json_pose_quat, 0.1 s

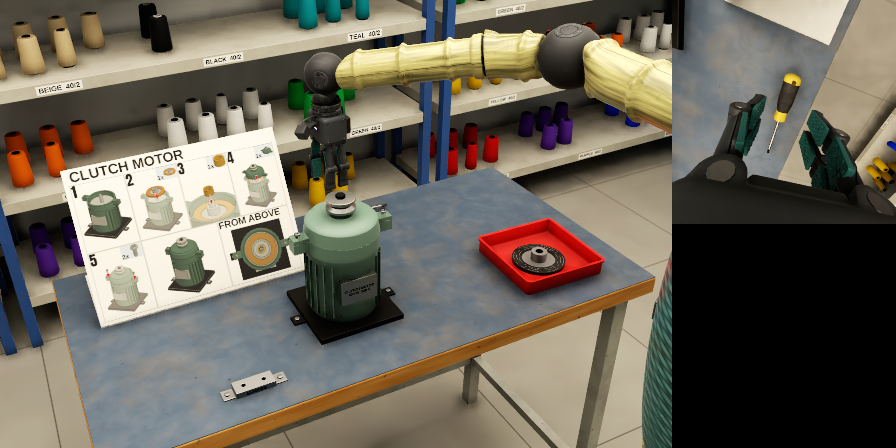R 996 -227 125, -1 0 -100, 94 -34 -1, 56. Base. Camera -16 837 882, 59 -63 -52, -74 -67 -3
{"arm": {"position": [0.996, -0.227, 0.125], "rotation": [0.004, -0.819, -0.573, 0.002], "gripper": 0.056}, "base": [0.000, 0.000, 0.000]}

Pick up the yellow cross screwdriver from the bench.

{"arm": {"position": [0.995, -0.226, 0.094], "rotation": [0.001, -0.820, -0.573, 0.001]}}
